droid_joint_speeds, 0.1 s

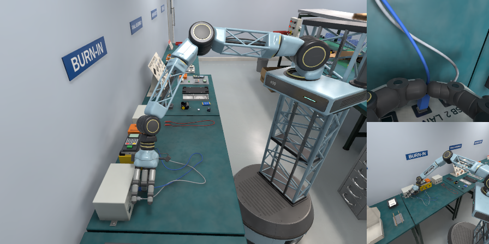R joints 33 79 45 78 -37 25 -59, 903 27 40, 28 41 -87, 31 82 48, 0, tips 0 -14 159, 30 95 176, 0 8 160, -30 95 176. Torso joints 660. Base. Camera 990 619 756, -35 -76 -55, -90 43 -2

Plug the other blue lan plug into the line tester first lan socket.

[0.00, 0.03, 0.02, -0.07, 0.01, 0.05, -0.04, 1.00, 0.000, 0.000, 0.000, 0.000, 0.000, 0.000, 0.000, 0.000, 0.000, 0.000, 0.000, 0.000, 0.000, 0.000, 0.000, 0.00]
